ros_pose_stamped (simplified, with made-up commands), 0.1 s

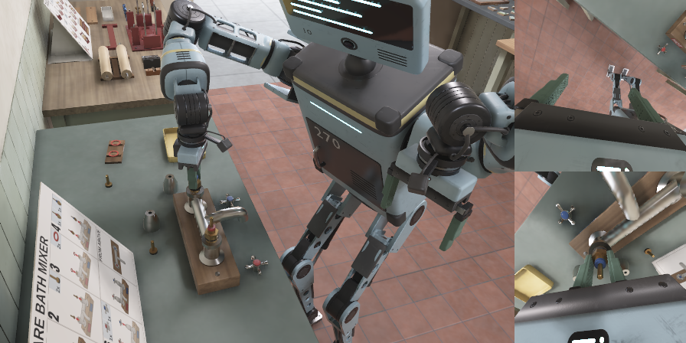R 458 -170 134, -1 0 -100, 71 70 0, 26. L 339 351 342, 0 0 -100, 0 -100 0, 110. Base. Camera 900 587 850, -51 -60 -62, -79 62 5
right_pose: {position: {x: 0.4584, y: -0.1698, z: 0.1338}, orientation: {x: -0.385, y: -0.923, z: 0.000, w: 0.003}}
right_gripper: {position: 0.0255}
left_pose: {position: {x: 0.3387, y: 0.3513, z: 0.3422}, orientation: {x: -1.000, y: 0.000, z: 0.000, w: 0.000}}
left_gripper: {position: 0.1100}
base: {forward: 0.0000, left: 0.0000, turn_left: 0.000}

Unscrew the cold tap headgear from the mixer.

right_pose: {position: {x: 0.4584, y: -0.1702, z: 0.1338}, orientation: {x: -0.164, y: -0.986, z: -0.002, w: -0.001}}
right_gripper: {position: 0.0000}
left_pose: {position: {x: 0.3386, y: 0.3515, z: 0.3422}, orientation: {x: -1.000, y: 0.000, z: 0.000, w: 0.000}}
base: {forward: 0.0000, left: -0.0001, turn_left: 0.000}
